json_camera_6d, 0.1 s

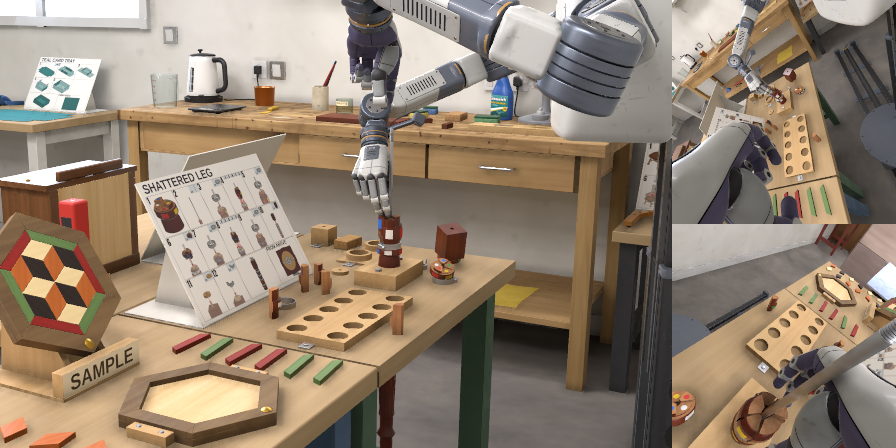R 107 -36 2049, 18 96 24, -27 28 -92, 51, tips 9 1 124, 26 75 126, 7 60 126, -10 42 60, -21 40 54. L 71 -166 1358, 0 97 23, -17 23 -96, 23, tips 16 -21 107, 17 -73 108, 6 -44 74, -10 -40 66, -21 -39 59. Base. Camera 587, 0 -97 -23
{"right": {"position": [0.107, -0.036, 2.049], "rotation": [0.948, -0.099, -0.303, -0.265, 0.279, -0.923], "gripper": 0.051, "thumb": [0.009, 0.001, 0.124], "index": [0.026, 0.075, 0.126], "middle": [0.007, 0.060, 0.126], "ring": [-0.010, 0.042, 0.060], "little": [-0.021, 0.040, 0.054]}, "left": {"position": [0.071, -0.166, 1.358], "rotation": [0.986, 0.043, -0.163, -0.169, 0.227, -0.959], "gripper": 0.023, "thumb": [0.016, -0.021, 0.107], "index": [0.017, -0.073, 0.108], "middle": [0.006, -0.044, 0.074], "ring": [-0.010, -0.040, 0.066], "little": [-0.021, -0.039, 0.059]}, "base": [0.000, 0.000, 0.000]}

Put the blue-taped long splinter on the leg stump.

{"right": {"position": [0.107, -0.032, 2.050], "rotation": [0.948, -0.099, -0.303, -0.265, 0.279, -0.923], "gripper": 0.053, "thumb": [0.010, 0.001, 0.124], "index": [0.027, 0.080, 0.126], "middle": [0.007, 0.060, 0.126], "ring": [-0.010, 0.042, 0.060], "little": [-0.021, 0.040, 0.055]}, "left": {"position": [0.071, -0.166, 1.358], "rotation": [0.986, 0.043, -0.163, -0.169, 0.227, -0.959], "gripper": 0.023, "thumb": [0.017, -0.020, 0.106], "index": [0.017, -0.073, 0.108], "middle": [0.007, -0.044, 0.074], "ring": [-0.010, -0.040, 0.066], "little": [-0.021, -0.039, 0.059]}, "base": [0.000, 0.000, 0.000]}
